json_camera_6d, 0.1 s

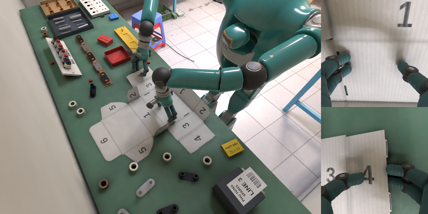R -116 -181 1029, -21 83 52, -56 -54 63, 33, tips 0 -24 130, 12 25 131, -12 27 132. L 22 21 879, 8 55 83, -55 -67 49, 80, tips 0 49 146, 12 -48 146, -12 -48 147. Base. Camera 751, -1 -57 -82
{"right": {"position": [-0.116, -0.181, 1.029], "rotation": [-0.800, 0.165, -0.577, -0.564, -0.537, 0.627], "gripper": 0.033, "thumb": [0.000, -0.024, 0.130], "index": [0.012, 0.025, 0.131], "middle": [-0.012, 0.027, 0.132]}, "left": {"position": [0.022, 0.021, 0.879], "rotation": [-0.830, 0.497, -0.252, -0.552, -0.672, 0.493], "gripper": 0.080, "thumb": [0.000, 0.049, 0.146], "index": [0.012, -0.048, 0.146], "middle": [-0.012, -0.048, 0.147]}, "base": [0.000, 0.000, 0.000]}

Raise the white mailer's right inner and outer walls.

{"right": {"position": [-0.115, -0.185, 1.014], "rotation": [-0.829, 0.136, -0.542, -0.537, -0.463, 0.706], "gripper": 0.016, "thumb": [0.000, -0.025, 0.129], "index": [0.012, 0.015, 0.128], "middle": [-0.012, 0.023, 0.132]}, "left": {"position": [0.025, 0.030, 0.894], "rotation": [-0.831, 0.509, -0.226, -0.550, -0.689, 0.472], "gripper": 0.079, "thumb": [0.000, 0.050, 0.146], "index": [0.012, -0.044, 0.148], "middle": [-0.012, -0.048, 0.147]}, "base": [0.000, 0.000, 0.000]}
